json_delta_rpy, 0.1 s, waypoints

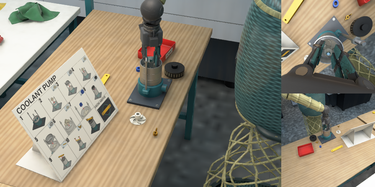R 544 -64 163, 0 -1 -100, -86 -50 0, 31. Camera 122 1357 1131, 25 -75 -61, -95 -31 0

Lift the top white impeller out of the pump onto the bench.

{"arm": {"position": {"x": -0.2, "y": 0.3, "z": 0.6}, "rotation": {"roll": -0.1, "pitch": 0.1, "yaw": -0.5}, "grip": 0.00}}
